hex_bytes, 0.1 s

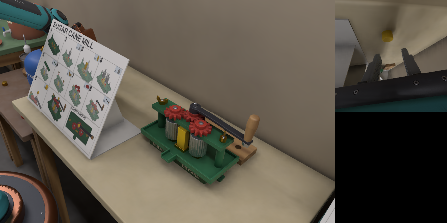R -275 534 1044, 65 69 -31, 42 0 91, 44. Base. Camera 591, 2 57 82, 100 -4 0

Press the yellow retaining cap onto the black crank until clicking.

8008008008008008009A8800800800
